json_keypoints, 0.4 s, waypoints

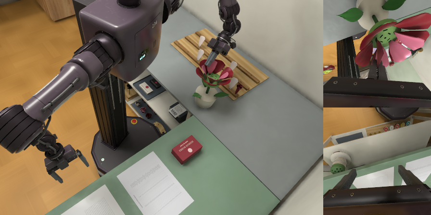R 70 -450 829, 42 0 -91, 42 89 19, 110. L 311 292 1008, -11 -70 -71, 78 -50 38, 2. Base. Camera 510 -612 1822, -25 54 -81, 85 52 8
{"right": {"points": [19.4, -449.2, 938.1, 42.4, -507.1, 816.7, 97.2, -391.9, 841.7]}, "left": {"points": [324.1, 375.4, 1093.0, 319.4, 286.1, 1012.2, 302.6, 297.0, 1004.0]}, "base": [0.0, 0.0, 0.000]}

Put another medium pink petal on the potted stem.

{"right": {"points": [19.6, -449.2, 938.0, 42.6, -507.2, 816.6, 97.4, -392.0, 841.5]}, "left": {"points": [324.6, 375.5, 1085.0, 319.3, 286.6, 1003.9, 303.7, 296.7, 996.4]}}
